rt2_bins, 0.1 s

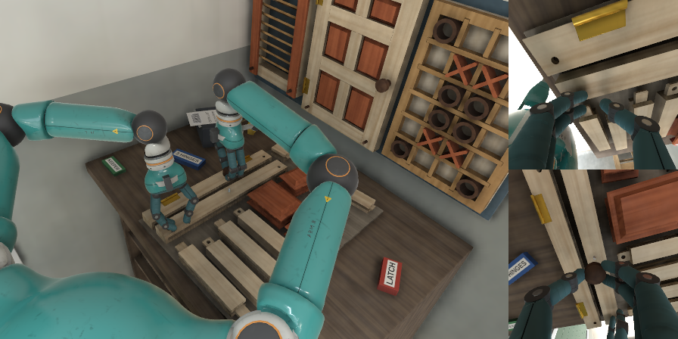R 556 -41 111, 0 -1 -100, -71 -70 1, 20, tips 0 -18 144, 12 19 146, -12 19 146. L 405 35 58, -18 -28 -94, 61 -78 12, 18, tips 0 18 146, 12 -16 146, -12 -17 147. Base. Camera -155 -243 742, 75 14 -65, 24 -97 6

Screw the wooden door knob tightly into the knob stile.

0 128 128 124 128 128 128 243 128 128 128 128 128 128 128 128 128 128 128 128 128 128 128 214 128 128 128 128 127 128 128 128 128 128 128 128
